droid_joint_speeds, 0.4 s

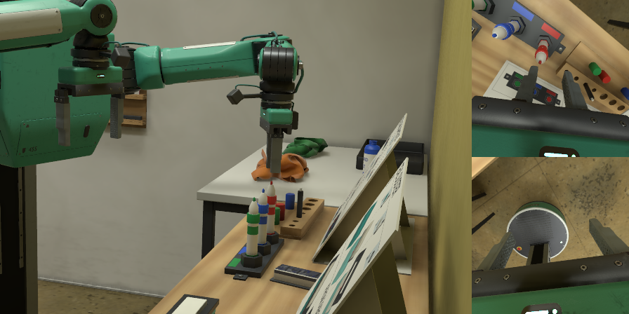R joints 106 50 -86 122 -73 98 -107, 459 -202 256, 0 0 -100, 0 -100 0, 110. L joints 100 35 -96 95 98 -89 -78, 617 158 175, 0 0 -100, -69 73 0, 37. Torso joints 530. Base. Camera 1360 -1026 453, -57 80 -19, 81 58 4

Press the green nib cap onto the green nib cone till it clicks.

[0.00, 0.00, 0.00, 0.00, 0.00, 0.00, 0.00, 0.00, 0.05, 0.29, -0.11, 0.26, -0.02, 0.07, 2.00, 0.67, -0.001, 0.000, 0.000, 0.000]
